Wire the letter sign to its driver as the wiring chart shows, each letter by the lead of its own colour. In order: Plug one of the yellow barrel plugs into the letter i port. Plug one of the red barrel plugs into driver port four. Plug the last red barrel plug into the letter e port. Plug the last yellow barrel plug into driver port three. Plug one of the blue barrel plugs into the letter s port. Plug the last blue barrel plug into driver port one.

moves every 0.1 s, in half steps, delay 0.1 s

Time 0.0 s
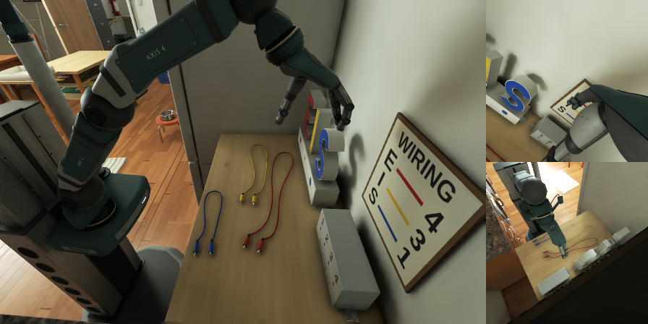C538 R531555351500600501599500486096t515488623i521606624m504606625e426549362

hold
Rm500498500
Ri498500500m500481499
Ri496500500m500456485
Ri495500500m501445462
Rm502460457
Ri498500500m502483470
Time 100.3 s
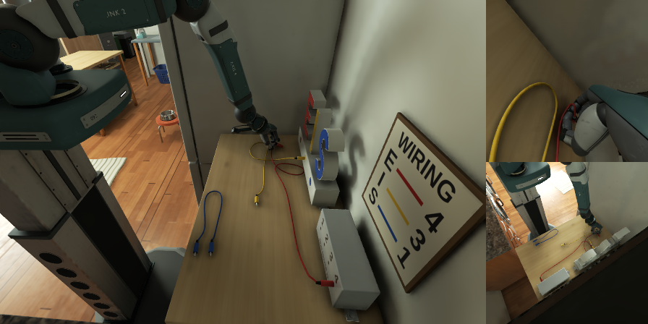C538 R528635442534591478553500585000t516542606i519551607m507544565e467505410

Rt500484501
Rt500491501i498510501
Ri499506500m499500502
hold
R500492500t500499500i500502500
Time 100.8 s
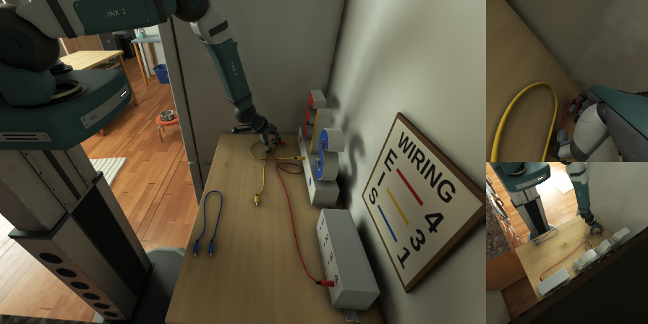C538 R528635442534591478553501585022t516522607i516575608m506543574e467505410

R500482500m500500501
R500476500i500499500
R500474500
R500482500i500498500
Ri500498500m500500499
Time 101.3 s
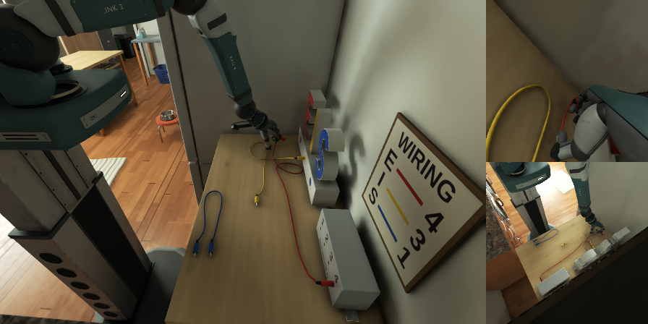C538 R528631442534591478553500585024t516521607i516576608m506543575e466501409

Ri500498500
Ri500498500
Ri500498499
hold
Rm500501500
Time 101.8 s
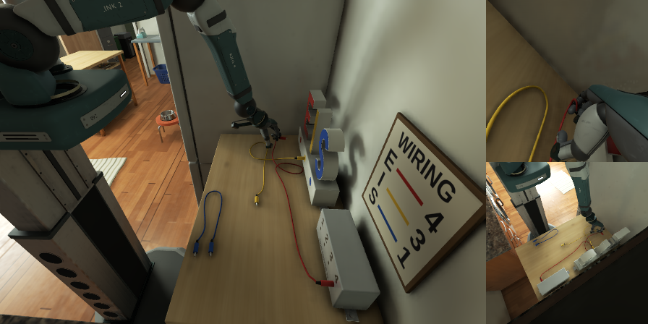C538 R528630442534591478553500585022t516521607i516573608m506543574e466500409

hold
hold
hold
hold
R500504500t500497500i499505500
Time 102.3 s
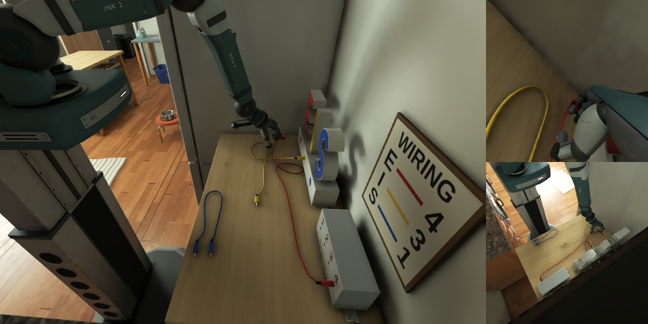C538 R528630442534591478553500585022t516521607i517572607m506544574e466500409

R500508500t499489509i498517514m501499500
R500506500t500483516i498529517
Rt501481515i500520513m500499500
Rt501488508i502508504
Rt500493503i501497502
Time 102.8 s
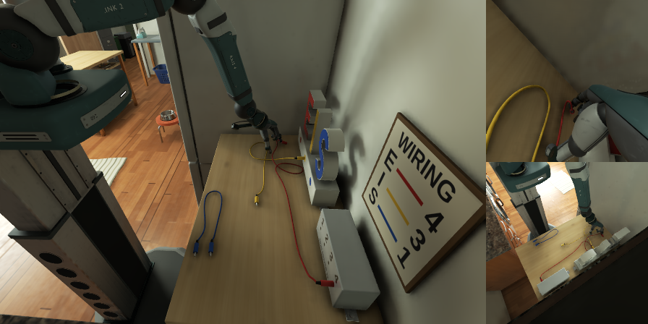C538 R528631442534591478553501585055t517502623i515600625m507543574e466501409

Ri500496501
Rt499499500
Rt499500500
Rt499500500
Ri500500499
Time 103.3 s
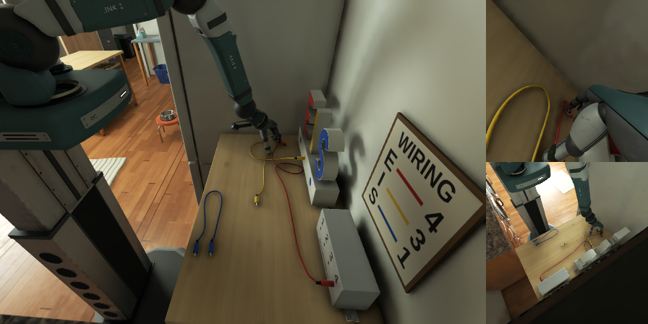C538 R528631442534591478553500585057t516498625i515596626m506543574e466501409

hold
hold
hold
hold
R504490499500500502500t500501500i500496500
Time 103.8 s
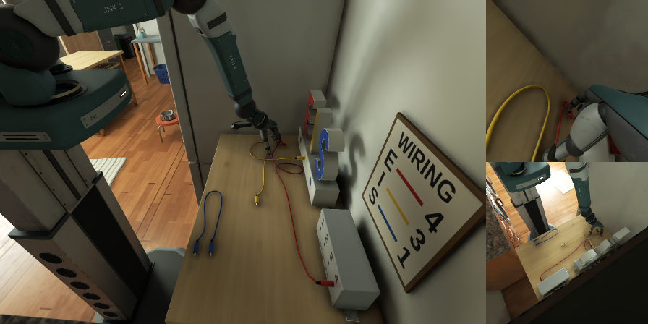C538 R528631442534591478553500585057t515498625i515596625m506543574e466501409

R510480501499502504500t500507498i500488492
R512476502497502506500t500511491i500487487
R512478502497500506500t500512488i501488484
R517480504497502508500t500511485i501490490
R519484506495502511500t501512489i501490495
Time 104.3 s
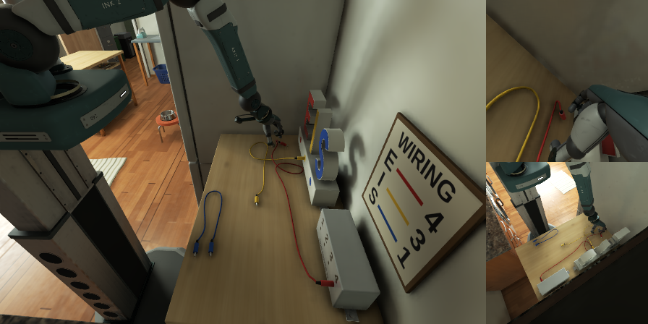C538 R531626443530592476554505584035t516511615i516579610m506543574e466498409

R523492505493502511500t500507496i499500500
R525498505494502513500t500510496i501493497m500500498
R525504505494502513500t500504499i500497500m500501500
R525508505495502511500
R523512505495502511500t501500500i500500501m500500501
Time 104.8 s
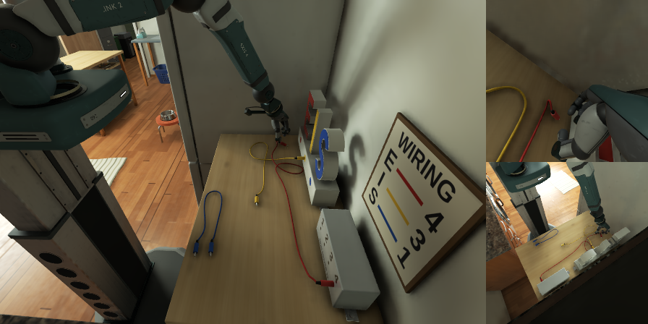C538 R536625444519594471554515583018t516524606i517570607m506543573e467500408

R521510505495502511500t500499500i500498500
Rt501507498i502491497m500500498
Rt500501500i500501500m500500499
R500498500i499503500m500500501
Rt500497501i499505501m500500501
